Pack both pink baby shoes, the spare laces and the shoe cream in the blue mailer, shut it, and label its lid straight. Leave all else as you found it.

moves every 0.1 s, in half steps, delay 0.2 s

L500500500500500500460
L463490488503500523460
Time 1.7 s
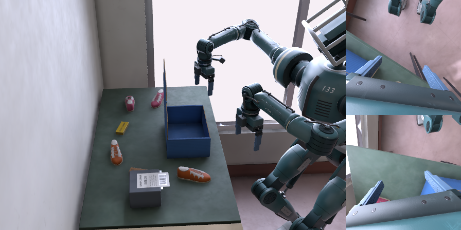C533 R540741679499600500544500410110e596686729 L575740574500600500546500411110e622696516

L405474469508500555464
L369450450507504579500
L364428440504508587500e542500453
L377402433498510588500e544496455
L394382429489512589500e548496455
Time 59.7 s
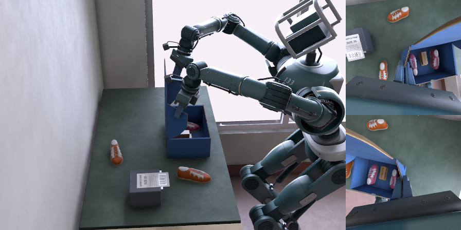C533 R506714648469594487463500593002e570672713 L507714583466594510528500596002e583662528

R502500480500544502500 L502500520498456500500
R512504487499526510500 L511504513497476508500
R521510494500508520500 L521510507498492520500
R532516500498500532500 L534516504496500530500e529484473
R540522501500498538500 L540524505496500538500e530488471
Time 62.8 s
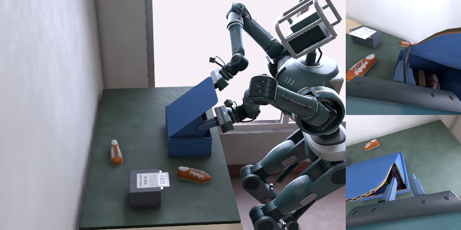C533 R536729649431572496496502600036e579663719 L528733589406533491487490599002e575664539

R521490523450500450500
R508484503449502456500
R504482496448504460500
R503478492444504459500
R499474488439504455500
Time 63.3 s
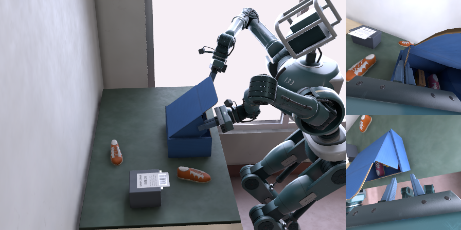C533 R543727658469587461503542591036e597677743 L528733589406533491487490599002e575664539

R496470485433504452500
R494464485431504452500
R492460485429504451500
R490458485429504451500e496534504
R489460487431506454500
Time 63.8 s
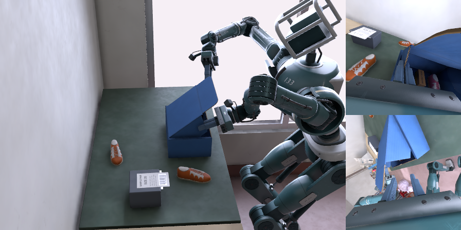C533 R543719655497558419531578554036e600690749 L528733589406533491487490599002e575664539

R490464485438504458500
R493470473450504466500
R497476459461502473500
R501486444478502485500
R503496438493500495464 L498504500498500498520
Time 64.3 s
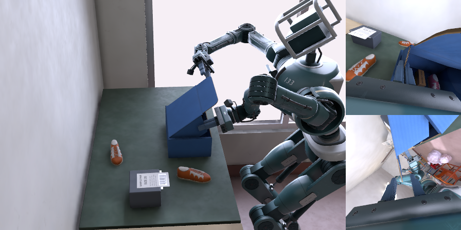C533 R540709649505507400561579508036e598699749 L528733589406533491487490599002e576664539

R503498458
hold
hold
R502502500
hold
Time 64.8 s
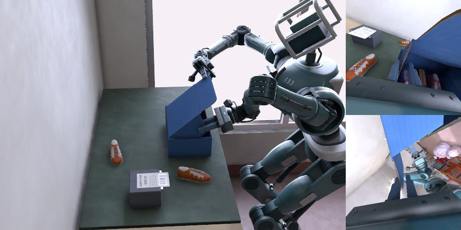C533 R540708640505500400564577503011e592701746 L528734589406534491487491599022e575664539

L502498500499500494500
L516486498495506471500
L537470496494512447478
L555454480502504436500e603450415
R502502498500500502500 L563448463511492437500e603470413
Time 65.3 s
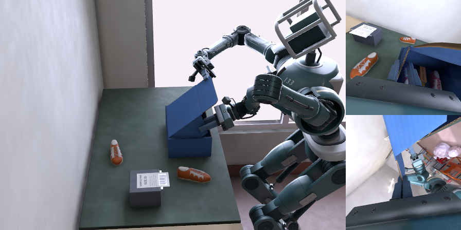C533 R540708640505500400564577503002e592701746 L530732589412546492489495599022e579661536

R506512499498500520500 L554446450521482444500
R507528507501504542500 L536450438522476450500
R514548518504504567500e522516515 L492462451519484458500
R523552507502496583500e511518507 L448472482514500467500
R516554502493498594500e506528503 L411486500507512473500
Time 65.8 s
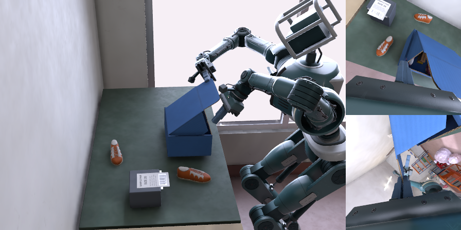C533 R542711639504499400548588501002e592703746 L542719579445583496478490597000e602655516

R510562501492500604500e506544501 L390494509507520479500
R500560500493500608500e498540496 L385498519506522483500
R490560499496500606500 L390508527506520483500
R482554500496502602500 L400522545510518483500
R478548501497502592500 L414536560512514483500
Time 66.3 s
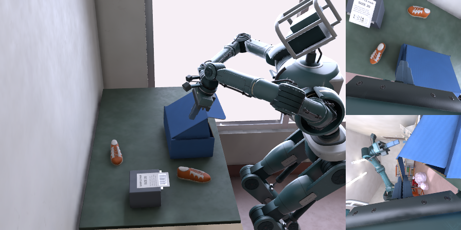C533 R545726640506499400463593497002e594711747 L517715581464593509489486598000e591661520

R480536500499502576500 L430550578514510484500
R484522498500502554531 L441560592516506484500
R496502500503502510500 L444568598518506484500
R508480501506500464500 L449570595516504484500
R512458501508500430500 L459574578514504486500
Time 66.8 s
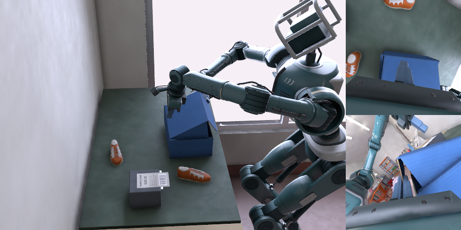C533 R541735640505498400415552495009e592721744 L498726600481595524496475597000e570673539

R510444501508500416500e503450510 L471580559511502489500
R504442500505500420500 L486586533
R497446506504500430500 L496584514
R494462534504500450500 L502556502
R493472562505500472467
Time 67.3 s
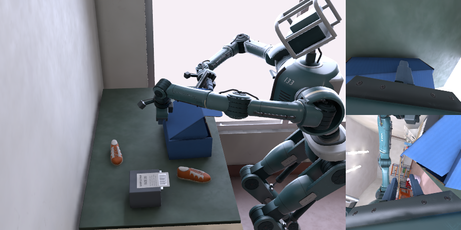C533 R542723640505500400461592498033e593712746 L490746615492594534495466594000e560691560

R493476560512500501500
R496470536523500527500 L500500500
R497464512534500550500
R500460498541500563500
R499458494542500569500
